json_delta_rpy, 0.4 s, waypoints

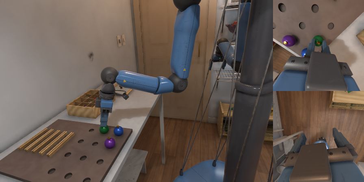R 412 -432 81, 29 -19 -94, -54 -84 0, 94. L 183 617 73, 7 27 -96, 97 -26 0, 26. Base. Camera -489 751 477, 84 -40 -37, -46 -88 -9

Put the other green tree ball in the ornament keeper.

{"right": {"position": {"x": 0.1, "y": 0.0, "z": -0.1}}, "left": {"position": {"x": 0.4, "y": 0.1, "z": -5.8}, "rotation": {"roll": 0.4, "pitch": -0.2, "yaw": 0.0}, "grip": 0.10}, "base": {"forward": 0.1, "left": -0.1, "turn_left": 0.0}}
